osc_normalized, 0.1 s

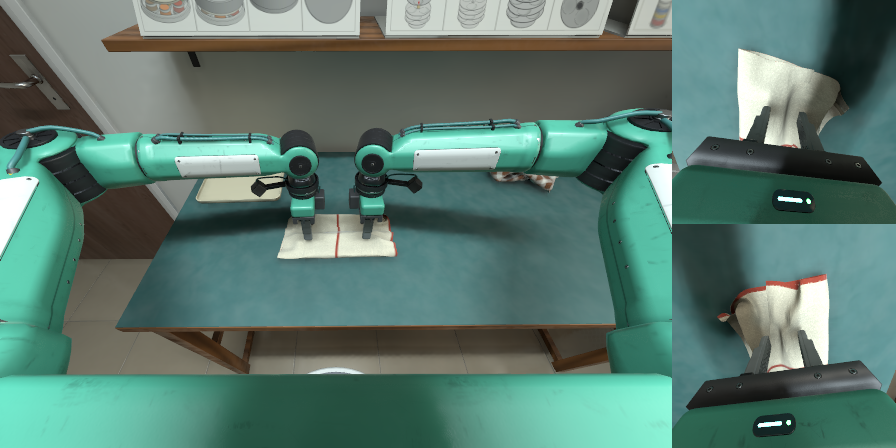R 512 -76 816, -7 0 -100, -100 -2 7, 41. L 510 69 815, -6 -1 -100, 100 3 -6, 40. Base. Head 0 50. Camera 132 0 1286, 64 0 -77, 0 -100 0

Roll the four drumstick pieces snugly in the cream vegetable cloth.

[-0.017, 0.000, -0.007, -0.001, -0.040, 0.001, 0.01, -0.014, 0.000, -0.006, 0.000, -0.055, 0.000, 0.00, 0.000, 0.000, 0.000, 0.000, 0.000]
